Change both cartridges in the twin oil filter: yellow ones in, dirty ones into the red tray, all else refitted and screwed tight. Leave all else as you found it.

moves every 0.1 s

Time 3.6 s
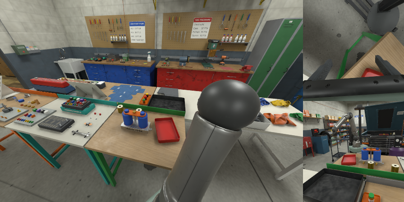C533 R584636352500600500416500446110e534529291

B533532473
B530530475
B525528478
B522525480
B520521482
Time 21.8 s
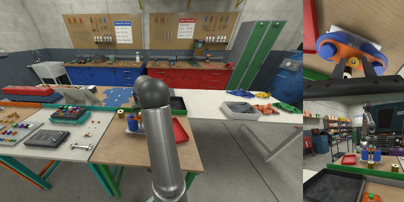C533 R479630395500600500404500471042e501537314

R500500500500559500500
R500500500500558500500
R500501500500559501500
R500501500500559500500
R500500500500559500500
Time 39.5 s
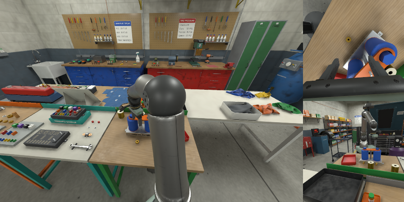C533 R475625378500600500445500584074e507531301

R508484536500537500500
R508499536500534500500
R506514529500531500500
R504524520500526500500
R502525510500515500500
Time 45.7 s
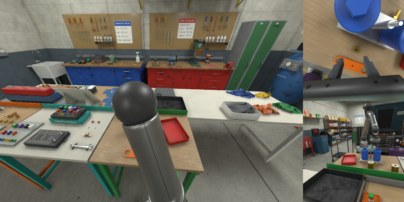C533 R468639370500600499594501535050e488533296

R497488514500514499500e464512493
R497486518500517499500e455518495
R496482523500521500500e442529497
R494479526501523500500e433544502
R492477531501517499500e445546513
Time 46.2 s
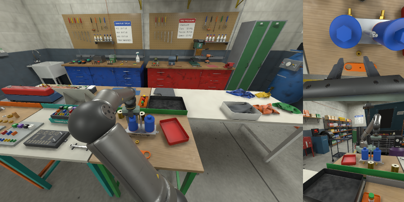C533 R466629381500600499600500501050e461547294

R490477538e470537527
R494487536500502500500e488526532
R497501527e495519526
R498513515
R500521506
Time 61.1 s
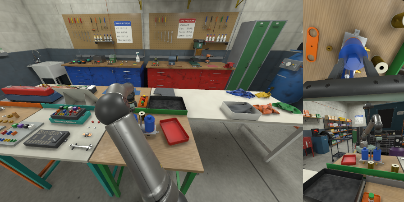C533 R462631397500600500471500596048e469548310

R499500500500558500500
R501500500500558500500
R501500500500559500500
R500500500500557500500
R500500500500546500500e484512498
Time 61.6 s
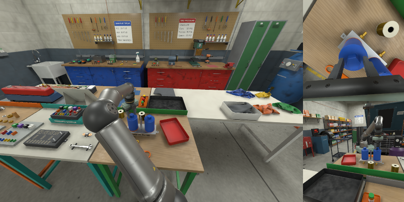C533 R462631397500600500580500561048e460553308

R500501500500533500460
R500501500500518500460
R500500500500506500467
hold
R500500500500497500500
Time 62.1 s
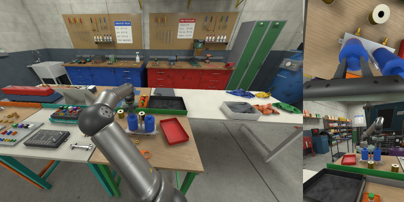C533 R462631397500600500595500532031e457556308

R500500500500488500500
R500500500500476500500
R500500500500460500500
R500500500500449500500
R500500500500444500500
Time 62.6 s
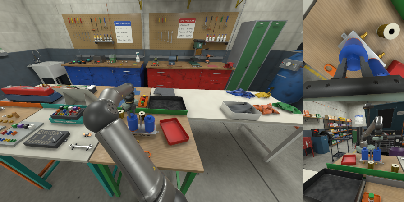C533 R462631397500600500569500572031e462552308

R500500500500444500500
R500499500500443500500e515491503
R500499500500443500500
R500499500500443500500
R500499501500444500500
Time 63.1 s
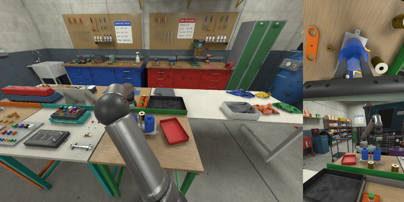C533 R462631397500600500459500591031e471546310

R500499501499444500500
R500499501499444500500
R500499501500444500500
R500499501500443500500e511496504
R500499501500443500500
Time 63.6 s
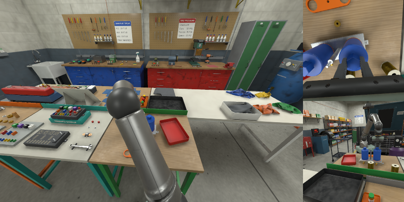C533 R462631397500600500400500507031e479543312

R500499501500444500500
R500499501500444500500
R500499501500443500500
R500499501500443500500
R500499501500443500500
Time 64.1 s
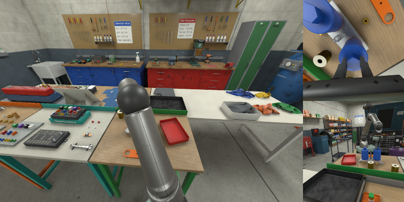C533 R462630397500600500447500416031e486542315

R500499501500444500500
R500499501500444500500
R500499501500443500500e508500503
R500499500500444500500
R500498500500444500500
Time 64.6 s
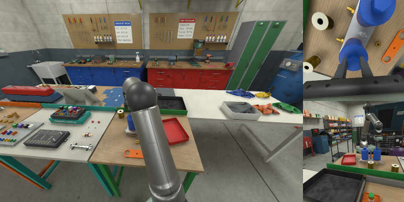C533 R462630397500600500540500408031e492541317

R500498500500443500500
R500497500500443500500
R500497500500445500500
R500496500500456500500
R500496500500468500500
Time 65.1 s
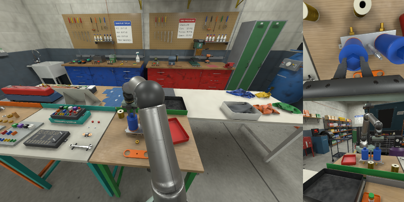C533 R462630397500600500600500494031e498541319

R500496500500483500500
R500499500500495500500
hold
hold
R500494500
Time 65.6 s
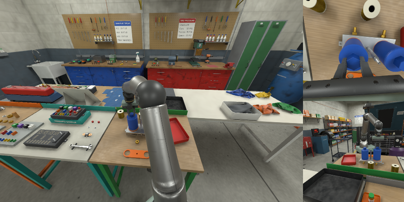C533 R462629397500600500600500510031e499541320

R500486500
R500470499
R500456499
R500449500
R499450499500501500500
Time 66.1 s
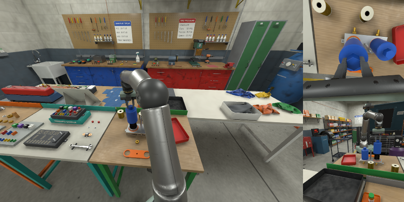C533 R462608397500600500600500509031e500538316

R497459491500505500500
R495470481500511500500
R492487469500515500500
R490503460500517500500
R490520460500518500500
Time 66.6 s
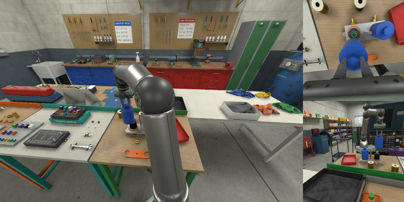C533 R458600382500600501599500485031e501532305

R491534466499518500500
R493543474499519500500
R495547481500519500500
R497549487500519500500
R498549492500518500500
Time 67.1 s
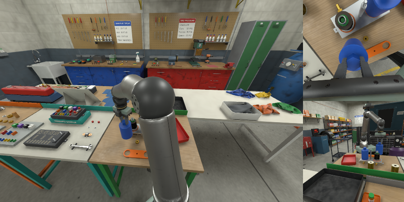C533 R455626370500600500587500451031e500531300

R499543495500516500500
R500535497500513500500e488506510
R500525499500507500500
R499516500500502500500
R501511500
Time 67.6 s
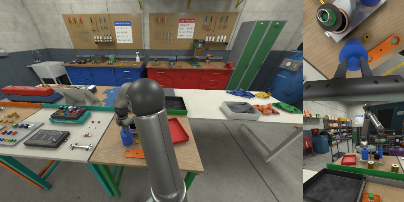C533 R455641369500600500578500438031e496534305

R500508500
hold
R500501500
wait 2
R500501500500500500519
hold
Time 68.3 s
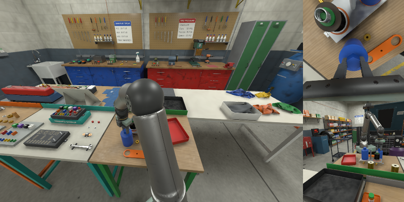C533 R455643369500600500578500438031e495534306

hold
hold
R500498500
R500495500
R500490500
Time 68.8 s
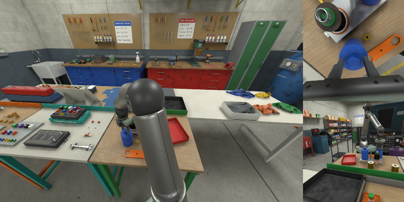C533 R455642369500600500578500438050e495534305

R500485501
R501481506500506500524
R504479515500516500500
R507480528500526500500
R511484540500533500500
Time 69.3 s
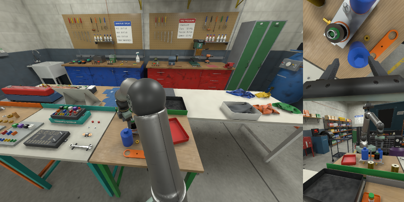C533 R457631378500600500557500418074e496534305

R512494545500535500500
R511506543500535500500
R508520534500533500500
R506532522500532500500
R503534511500524500500
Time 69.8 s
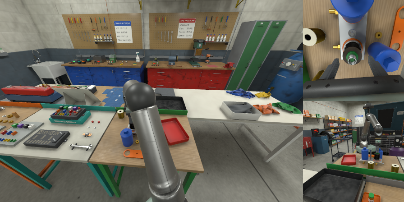C533 R462640396500600499497499400074e491542319

R501529504500511500500
R500522500
R500515500501500500500
R500508500501500500478
R500504499
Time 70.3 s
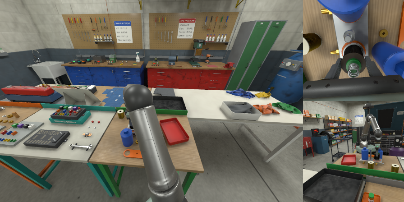C533 R462649397500600500491500400057e488546322

hold
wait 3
R500496500500499500492
R500490500
R500479500
R500471500
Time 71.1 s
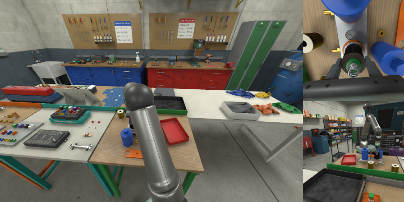C533 R462643397500600500492500400057e489544321

R500464500
R500459500
R502454500
R505450501
R512450502
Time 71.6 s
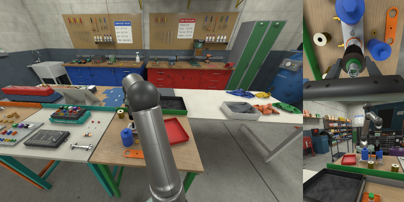C533 R464618397500600500492500400057e493539315

R519453503
R529460504
R538469505
R546480506
R549491506
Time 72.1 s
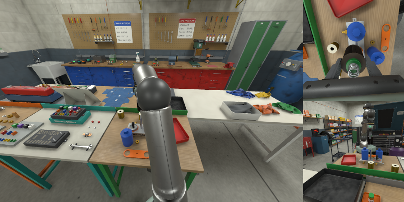C533 R481601399500600500492500400057e501536311

R550502506e511499501
R550509507e510500503
R548515507
R547519506
R545524505
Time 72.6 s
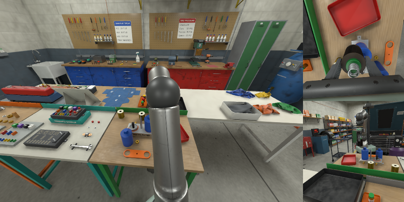C533 R507607402500600500492500400057e507536313

R544527506
R542530506
R539533505
R535537504
R532539504
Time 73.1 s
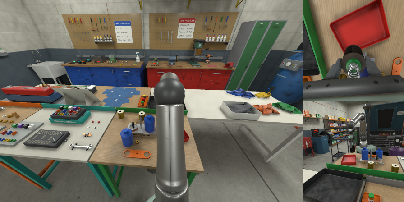C533 R532627406500600500492500400057e514539320

R526541503
R519541503
R511532502
R505521500
R501510499
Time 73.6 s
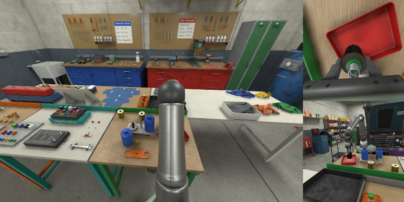C533 R539644406500600500492500400057e517545328

hold
hold
hold
hold
R500507500
R500516500
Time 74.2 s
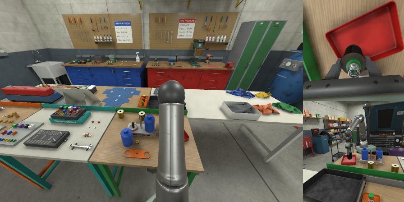C533 R539647407500600500492500400057e517545329

R500525500
R500528500
R500522500
R500514500
R499507500
